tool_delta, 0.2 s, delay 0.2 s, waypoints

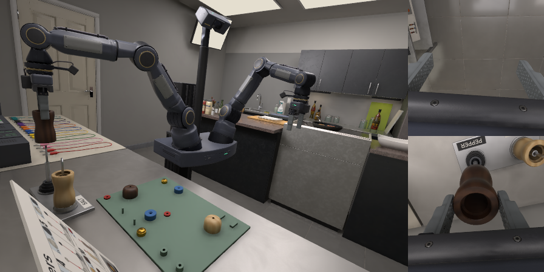R -497 146 637, 0 100 0, 67 0 -74, 55. L 461 152 964, 0 100 0, 71 0 71, 110. Base. Camera 1291, 3 25 97, 99 -11 0

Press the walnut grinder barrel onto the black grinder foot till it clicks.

R500500560500500491492 L500501500500500500500 B500500501
